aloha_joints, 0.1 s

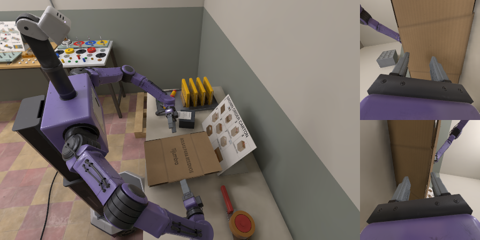R joints 121 65 0 77 55 -103 -35, 418 -404 158, 13 96 -26, -22 28 94, 54. L joints 72 30 75 73 13 -65 -24, 492 -26 135, -24 -95 -21, 33 12 -94, 54. Torso joints 811. Base. Camera 262 -708 961, 26 64 -72, 93 -37 1
[1.255, 0.525, 1.307, 1.270, 0.219, -1.137, -0.421, 0.57, 2.107, 1.127, -0.006, 1.344, 0.966, -1.800, -0.618, 0.57, 0.811, 0.000, 0.000, 0.000]

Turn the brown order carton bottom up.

[1.128, 0.586, 1.376, 1.358, 0.358, -1.006, -0.440, 0.57, 1.787, 1.193, 0.205, 1.286, 1.213, -1.877, -0.513, 0.57, 0.811, 0.000, 0.000, 0.000]
